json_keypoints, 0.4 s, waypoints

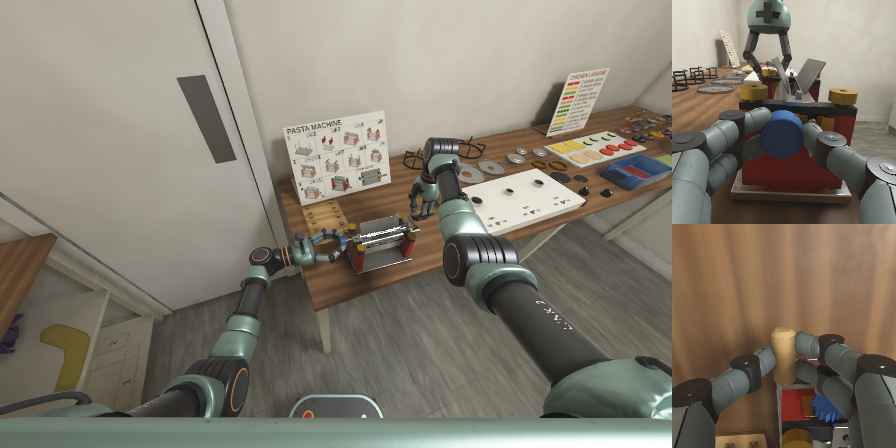R 671 -273 105, 0 1 -100, -95 -30 0, 11, tips 0 -14 145, 12 14 146, -12 14 147. L 554 -12 97, 29 -96 4, -96 -29 0, 21, tips 0 20 145, 12 -17 146, -12 -19 145. Base. Head 0 49. Camera 133 0 671, 65 0 -76, 0 -100 0
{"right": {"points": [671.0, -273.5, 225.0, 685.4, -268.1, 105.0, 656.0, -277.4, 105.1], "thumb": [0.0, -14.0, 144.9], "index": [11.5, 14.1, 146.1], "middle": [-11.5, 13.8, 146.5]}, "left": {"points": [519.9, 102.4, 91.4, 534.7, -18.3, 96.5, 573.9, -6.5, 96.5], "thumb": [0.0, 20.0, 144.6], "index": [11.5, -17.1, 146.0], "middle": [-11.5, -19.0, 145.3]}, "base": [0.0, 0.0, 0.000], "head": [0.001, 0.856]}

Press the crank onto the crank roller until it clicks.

{"right": {"points": [668.5, -269.0, 212.3, 677.7, -265.2, 92.3, 658.6, -271.1, 92.3], "thumb": [0.0, -1.0, 140.4], "index": [11.5, 3.0, 141.6], "middle": [-11.5, 0.8, 141.5]}, "left": {"points": [519.9, 102.5, 91.5, 541.8, -16.1, 96.5, 566.8, -8.6, 96.5], "thumb": [0.0, -14.6, 126.2], "index": [11.5, 10.7, 133.0], "middle": [-11.5, 12.0, 129.3]}, "base": [0.0, -0.1, 0.000], "head": [0.002, 0.855]}
